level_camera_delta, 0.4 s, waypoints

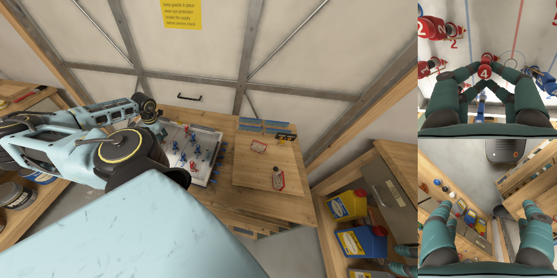R 366 313 -57, 0 100 0, -60 0 80, 112, tips 19 -66 131, 19 66 131, -19 66 131, -19 -66 131. L -253 531 443, -5 100 3, 96 5 -29, 9, tips 19 10 129, 19 -16 130, -19 -7 131, -19 5 131. Base. Head 53 50. Camera 602, 0 77 64, 100 0 0

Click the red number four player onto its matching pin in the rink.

R499500501 L502469500499501500525t500514501i500489501m500487500r500516500 B500500500 E499500
